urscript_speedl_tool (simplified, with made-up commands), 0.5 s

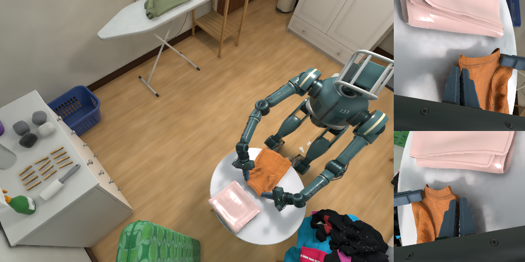R 342 1384 406, 21 68 -71, -75 57 32, 4. L 439 1390 306, -67 68 29, -24 -57 78, 3. Base. Camera 2134, 2 88 47, 100 -2 0

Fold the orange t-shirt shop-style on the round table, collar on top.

right: speedl(in_tool([0.023, 0.002, 0.035, -0.09, 0.10, -0.08]), a=5)
right: rq_move(243)
left: speedl(in_tool([0.021, -0.034, 0.005, 0.10, 0.10, 0.09]), a=5)
left: rq_move(255)
set_base([0.000, 0.000, 0.000])
